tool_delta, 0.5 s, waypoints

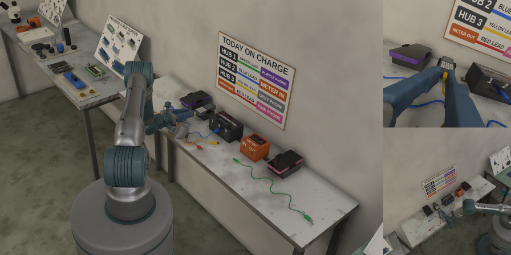R 10 1120 1628, 79 16 60, 61 -6 -79, 15. Base. Camera 2024, 1 59 80, 100 -1 0

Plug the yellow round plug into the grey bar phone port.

R502500510500500500500 B500500500
